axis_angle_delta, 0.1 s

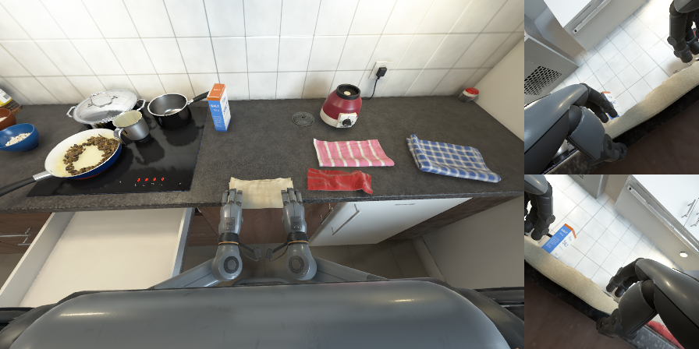R 415 -99 899, 82 0 -58, 58 -1 82, 46, tips 17 16 123, 26 77 125, 6 79 125, -15 77 121. L 420 77 898, 82 -1 -57, -57 1 -82, 46, tips 17 -15 124, 26 -77 125, 6 -79 125, -15 -77 121. Base. Head -2 55. Camera 123 -2 1490, 57 -2 -82, -3 -100 0

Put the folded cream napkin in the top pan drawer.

right position: -0.2 0.0 0.3; gripper: 3.8; thumb: 0.0 0.4 0.0; index: 0.0 -0.5 0.0; middle: 0.0 -0.5 0.0; ring: 0.0 -0.5 0.0
left position: -0.2 0.0 0.3; gripper: 4.3; thumb: 0.0 0.2 0.0; index: 0.0 0.5 0.0; middle: 0.0 0.5 0.0; ring: 0.0 0.5 0.0
base: 0.0 0.0 0.0
